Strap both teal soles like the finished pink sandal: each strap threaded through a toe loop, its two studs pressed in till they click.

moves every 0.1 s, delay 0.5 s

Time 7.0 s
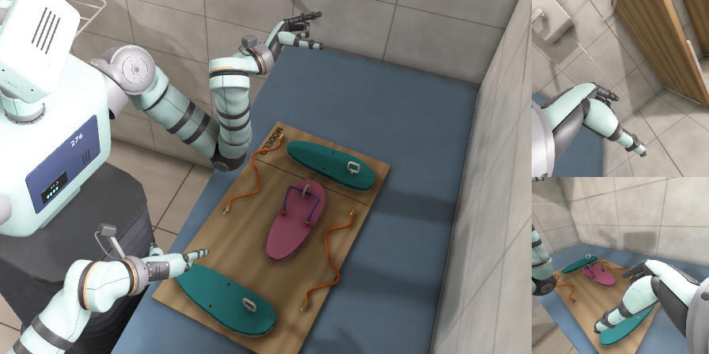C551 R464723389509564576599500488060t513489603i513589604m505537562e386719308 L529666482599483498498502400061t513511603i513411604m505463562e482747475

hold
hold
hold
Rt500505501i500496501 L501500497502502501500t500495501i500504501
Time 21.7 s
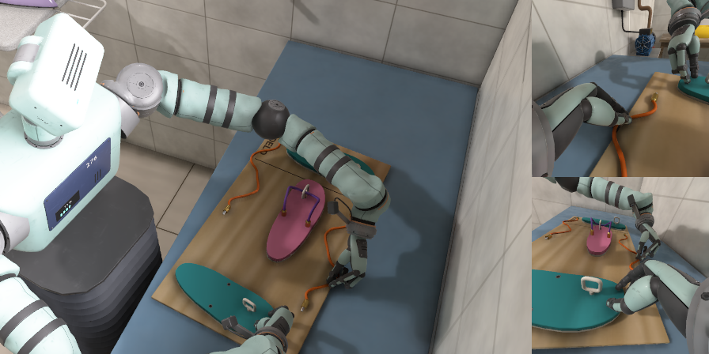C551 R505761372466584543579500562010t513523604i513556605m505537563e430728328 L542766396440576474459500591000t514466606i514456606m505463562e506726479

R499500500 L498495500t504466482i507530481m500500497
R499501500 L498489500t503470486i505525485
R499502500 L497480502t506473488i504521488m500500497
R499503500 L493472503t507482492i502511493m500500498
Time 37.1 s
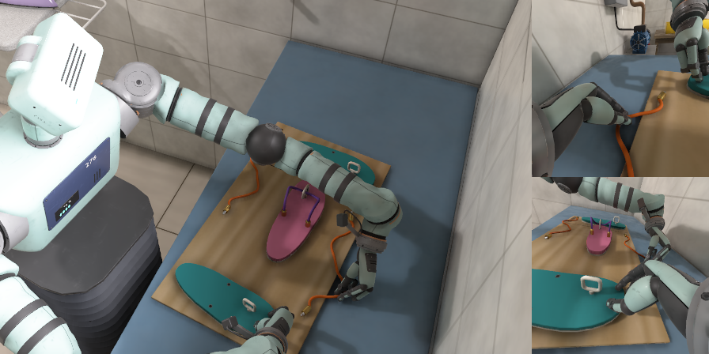C551 R505762372466584543579500562010t513523604i513555605m505537562e430728329 L546768390442579480467500594000t513467606i514453606m506463557e504726460

L477468513500494501500t502477492m500499499e505496549
L469475517499492501500
L464486520499491501500i504523491
L463497520498491503500
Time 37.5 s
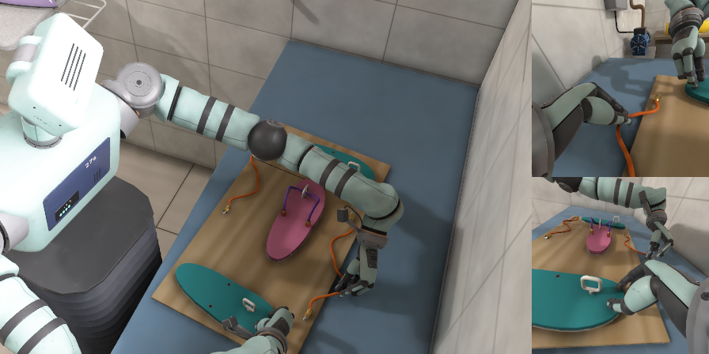C551 R505762372466584543579500562010t513523604i513555605m505537562e430728329 L545762390442579479466500594000t513467606i514453606m506463554e505725462

L466507516496492506500t502478492
L473513510495494506500
L481514503496496505500
L487513498498498503500
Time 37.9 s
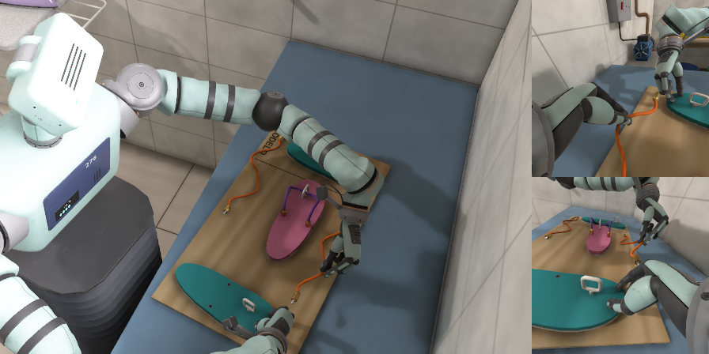C551 R505762372466584543579500562010t513523604i513555605m505537562e430728329 L535750396446580473456500590000t512467606i513453607m506462553e506724484

Rt493500500 L492510496499499502500
L496506496
L499503498
hold
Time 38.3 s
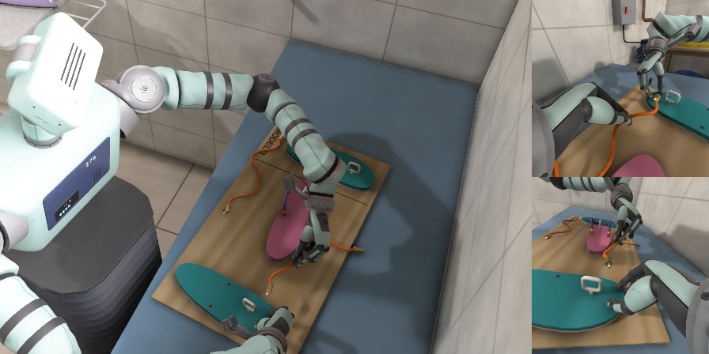C551 R505762372466584543579500562010t512523604i513555605m505537562e430728329 L521754401444574463446502584000t513467606i514453606m506462553e502727503

Rt494500500
hold
hold
hold
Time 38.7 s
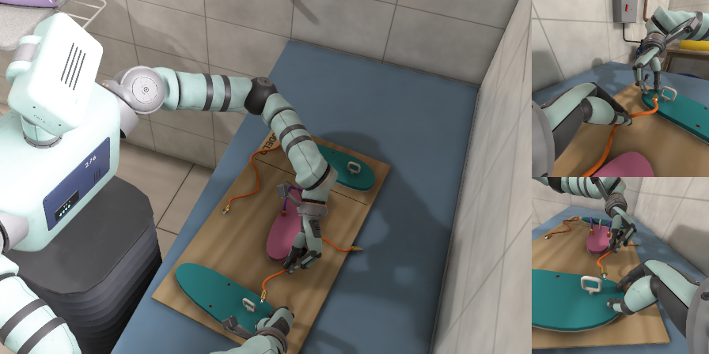C551 R505762372466584543579501562010t512523604i513555605m505537562e430728329 L518758400443572461445502583000t513467606i514453606m506462553e500731504

Rt494499500
L500499499
hold
hold
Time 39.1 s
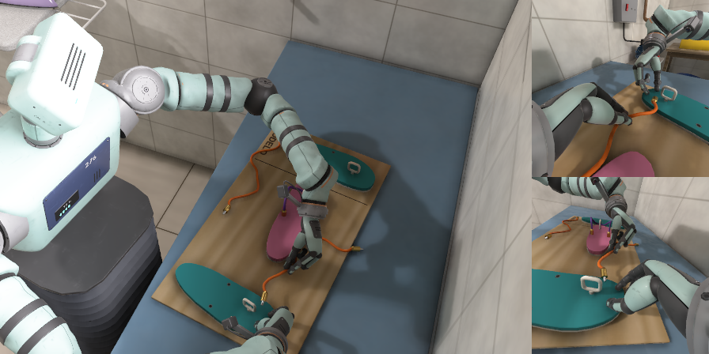C551 R505762372466584543579501562010t513523605i513555605m505537562e430728329 L518758400443572461445502583000t513467606i514453606m506462553e500731504

hold
L499498500500501500500
Rt494499499 L498498499499503501500
L498497498499505502500
L497497498499506502500
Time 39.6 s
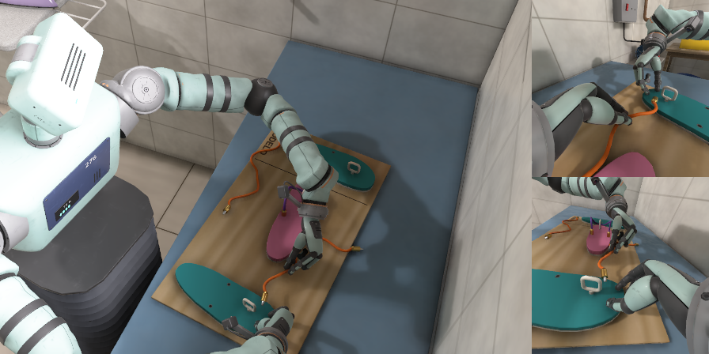C551 R505762372466584543579501562010t513523605i513555605m505537562e431728329 L519758400443572461445502583000t513467606i514453606m506462553e500731503

L497496497499507502500
L497495497498507502500
L497496498498505501500
L498498499499503501500
